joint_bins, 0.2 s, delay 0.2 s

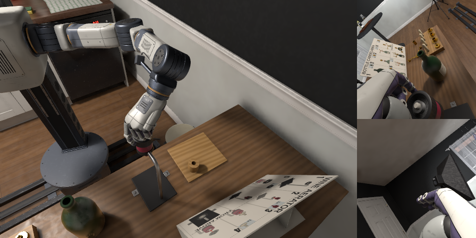R joints 83 16 -50 125 11 -70 129, 469 91 611, 35 94 5, 84 -33 43, 96, tips 15 -12 123, 21 106 124, 4 106 125, -13 107 122, -28 104 102. L joints 109 61 -98 54 127 -86 -65, 591 475 312, 1 0 -100, -50 87 -1, 34, tips 15 -14 124, 15 -80 126, 6 -45 62, -10 -43 56, -22 -42 51. Torso joints 645. Camera 962 463 780, -64 21 -74, 29 96 2

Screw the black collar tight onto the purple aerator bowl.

128 128 128 128 128 128 128 255 128 128 128 128 128 128 128 128 128 128 128 128 128 128 128 125 115 128 104 132 107 97 50 128 128 128 128 128 128 128 128 128 128 128 128 128 128 128 128
